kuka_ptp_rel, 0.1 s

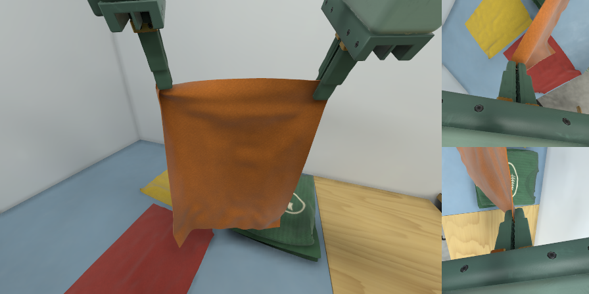R joints 156 32 -93 101 -108 120 -60, 442 -126 1280, 50 -1 -87, 87 -1 50, 2. L joints 153 25 -89 90 163 -129 -142, 444 103 1292, 38 0 -92, -90 -24 -37, 2. Torso joints 256. Base. Head 3 29. Camera 192 7 1318, 88 4 -48, 5 -100 0

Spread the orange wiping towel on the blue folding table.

R: PTP_REL {A1 0.01, A2 0.14, A3 0.00, A4 0.09, A5 0.01, A6 0.00, A7 -0.02}
R: GRIP(0.0)
L: PTP_REL {A1 0.04, A2 -0.13, A3 -0.01, A4 -0.07, A5 0.02, A6 0.00, A7 0.04}
L: GRIP(0.0)
SET_base({forward -2.3, left 13.6, turn_left 1.04})
